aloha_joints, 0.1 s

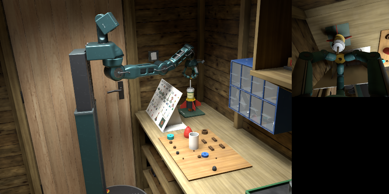R joints -27 78 41 20 -84 152, 640 326 1088, 0 -1 -100, -51 -86 1, 23, tips 0 -21 136, 17 10 136, -17 10 136. Torso joints 625. Base. Camera 139 -1608 1627, 7 94 -32, 99 -9 -5
[-0.470, 1.366, 0.707, 0.348, -1.468, 2.649, 0.16, 0.000, -0.021, 0.136, 0.017, 0.010, 0.136, -0.017, 0.010, 0.136, 0.625, 0.000, 0.000, 0.000]

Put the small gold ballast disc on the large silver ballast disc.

[-0.483, 1.370, 0.674, 0.352, -1.440, 2.643, 0.06, 0.000, -0.013, 0.131, 0.008, 0.002, 0.129, -0.008, 0.002, 0.129, 0.625, 0.000, 0.000, -0.001]
